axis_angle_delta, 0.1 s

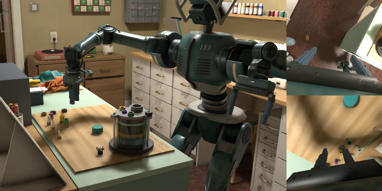R 487 -374 118, -1 -1 -100, 83 56 -1, 43. L 359 407 220, 34 0 -94, -1 -100 0, 110. Base. Camera 1332 928 575, -67 -69 -27, -72 70 2

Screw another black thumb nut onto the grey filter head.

right position: 0.5 -5.1 -1.3; rotation: -0.11 -0.08 0.99 3.5; gripper: 4.6
left position: 0.0 0.0 0.0
base: 0.0 0.0 0.0
